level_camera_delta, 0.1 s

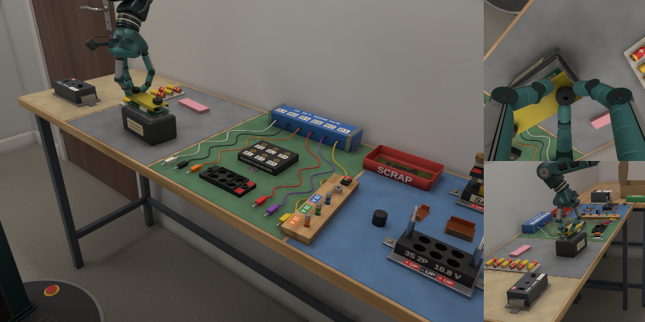R -286 349 1015, 2 100 5, 37 -6 93, 28, tips 0 -25 153, 19 11 153, -19 11 153. Base. Camera 1272, 1 49 87, 100 -2 0

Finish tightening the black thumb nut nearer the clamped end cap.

R501500501500500500484t500509495i490494494m510494494 B500500500
